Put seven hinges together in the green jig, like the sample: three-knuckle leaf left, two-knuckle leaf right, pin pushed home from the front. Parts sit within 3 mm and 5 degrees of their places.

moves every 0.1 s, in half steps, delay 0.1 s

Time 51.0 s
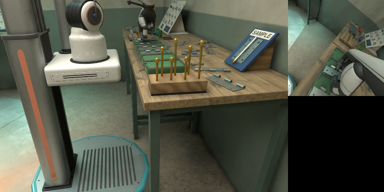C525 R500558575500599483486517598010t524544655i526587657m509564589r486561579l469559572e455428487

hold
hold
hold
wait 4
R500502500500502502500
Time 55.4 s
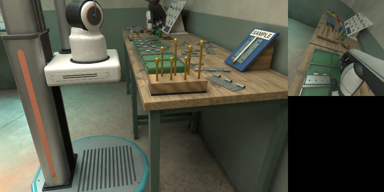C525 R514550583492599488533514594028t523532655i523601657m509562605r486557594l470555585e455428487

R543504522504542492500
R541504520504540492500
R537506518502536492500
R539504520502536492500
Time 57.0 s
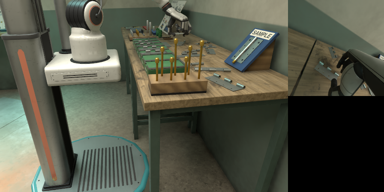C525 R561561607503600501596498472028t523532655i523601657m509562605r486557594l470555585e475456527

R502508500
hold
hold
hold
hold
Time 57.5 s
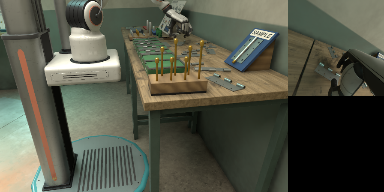C525 R562562608504600501595497470028t523532655i523601657m509562605r486557594l470555585e475458527

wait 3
R506508506
R513516513
R515528515500498500500
R513532513
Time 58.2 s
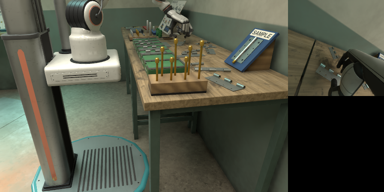C525 R563563609504600501595497470028t523532655i523601657m509562605r486557594l470555585e476460529

R506534506
R500530500
R498522496
R498518496
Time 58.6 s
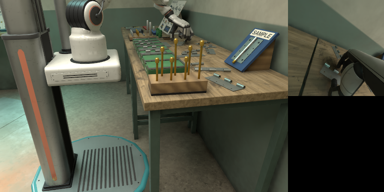C525 R565570612503600501596497471028t523532655i523601657m509562605r486557594l470555585e478466532

R498510496
hold
hold
hold
R498502496
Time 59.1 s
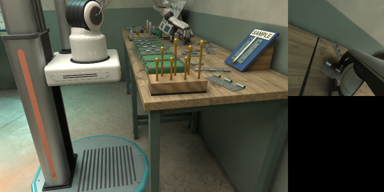C525 R565573612504600501596497471028t523532655i523601657m509562605r486557594l470555585e479466532

Rt501506500i500497500
Rt501508500i500495500
hold
Rt500503499i500497499
R498504496t501509497i502490496m500500497r500501497l500501497
Rt502516494i503484493m500499495r500500496l501500496
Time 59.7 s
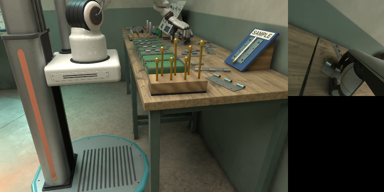C525 R565573612504600501596497471024t524535655i523599657m509562605r486557593l470556584e479466532

R498502496t502518494i503483493r500500496l501501496
R498498496m500500495r500500496l501501496
R498494496m500500495r500500496
R498488496t502519493r500500496l501501497
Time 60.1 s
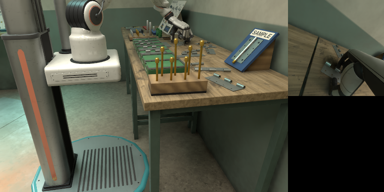C525 R565572612503600501596497471023t524535655i524597655m509561599r486557588l470557579e479466532

R498478496i502485495m500500496r500501496l500501497
R496462494m500500496r500501496l500501497
R491448486500506500500
R482436469502518500500i502486495m500501496r499501496l500501497
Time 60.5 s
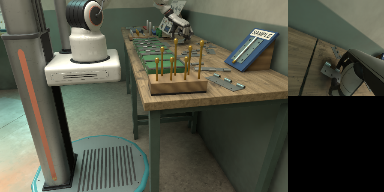C525 R565565611504600501595497470022t523535656i524597655m509561593r486558583l470558575e477463530

R471434448502528502500
R460446428502534504500
R451462415502536504500m500502498r500502499l500501499
R444474405502534504500
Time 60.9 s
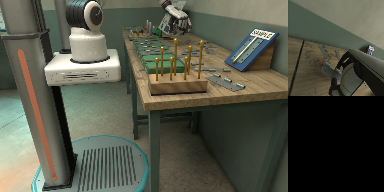C525 R558555599503600503587499451023t523535656i524597655m509562590r486558580l469559573e474454525

R444482403500530504500
R446490405498528504500i502486496r499502499
R444492405498526504500
R442494401500524504500
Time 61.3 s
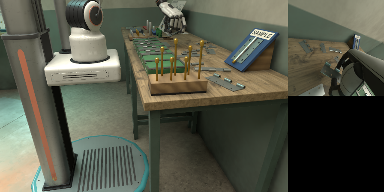C525 R547551580502600505575502433024t523535656i524597655m509564589r486561580l469560572e467443514

R444496401500524504500
R446498405498522504500
R444500403498522504500
R444500403500524504500
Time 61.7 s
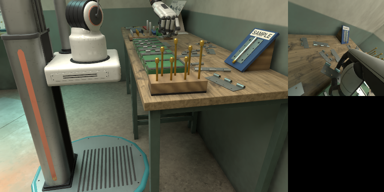C525 R535551560502600507563504422024t523535656i524597656m509564589r485561579l469560572e460434501

R444500401500526504500
R444500405498526504500
R444500405498530504500
R446500405500534504500
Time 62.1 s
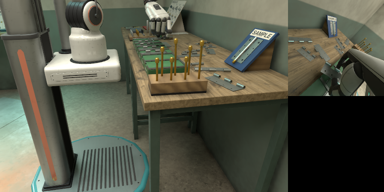C525 R521551537501600508544507410024t523535656i524597656m509564589r485561579l469560572e451427485

R446502405502536504500
R451510417500536506500t503520491
R460520432500534506500
R478530459500524504500
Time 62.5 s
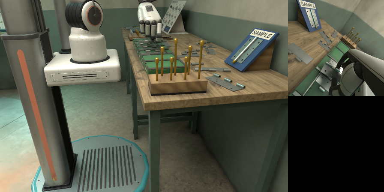C525 R512552521501599511522510403024t523536656i524597656m509564589r485561579l469560572e446425477

R489532481
R496520494
R498506496498502500500
hold
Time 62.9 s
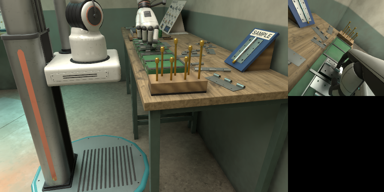C525 R510557518501599511514510402024t524536656i524597656m509564589r485561579l469560572e447425478

hold
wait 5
R498504500502502500500
R498506500506504500500
R498512500
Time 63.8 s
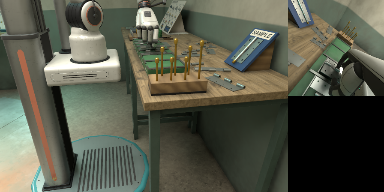C525 R510558518501599511513511401024t524536656i524597656m509564589r485561579l469560572e448426478

R498514498504502500500
R498516498
R498514498
R498510498
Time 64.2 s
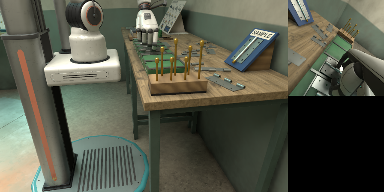C525 R510561518501599513511513402024t524536656i524597656m509564589r485561579l469560572e449426480

R498508498t502515494i501489497
Rt501505498i501496499
Rt500499500i500501501
R498502498i500502501
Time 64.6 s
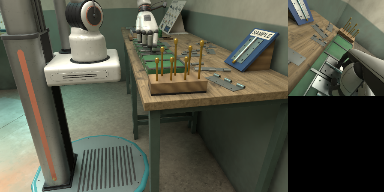C525 R510562519502599513511513401024t524535656i524597655m509564589r485561579l469560572e449426480

Rt499499500i499503501
Rt499497500i499504501
R498500496i499505503
R498496496i499505503
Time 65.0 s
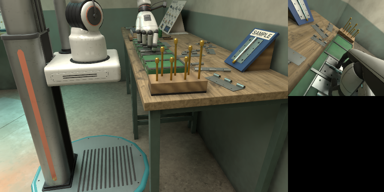C525 R510562519502599513511513402026t523533656i524598655m509564589r485561579l469560572e449426480

R498490496t500499500i499505503
R498484498t500499500i499504502
R498474498t500499501i500501500m500499503r501499502l500499502
R498468496i500498499m500498509r501496505l500498503
